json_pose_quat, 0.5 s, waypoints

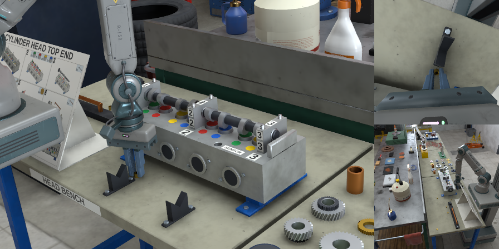R 267 -255 16, 0 0 -100, -38 92 0, 12. Base. Camera -470 -1262 712, 61 67 -43, 71 -70 -9
{"arm": {"position": [0.267, -0.255, 0.016], "rotation": [0.000, -0.195, 0.981, 0.000], "gripper": 0.012}, "base": [0.000, 0.000, 0.000]}

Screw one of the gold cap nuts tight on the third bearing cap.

{"arm": {"position": [0.273, -0.269, 0.068], "rotation": [0.000, -0.236, 0.972, 0.001], "gripper": 0.008}}
